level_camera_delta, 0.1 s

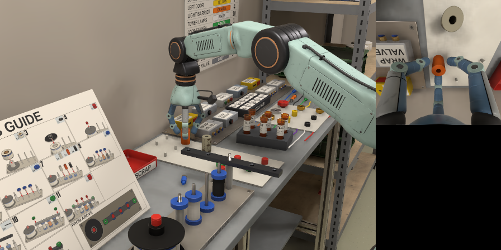R -7 497 1267, 0 100 -1, -87 -1 -49, 40, tips 0 -28 146, 24 14 147, -24 14 147. Base. Camera 543, 0 35 94, 100 0 0

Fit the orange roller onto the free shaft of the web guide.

R500500500500500500491t500503500i497498500m505497500 B500500500
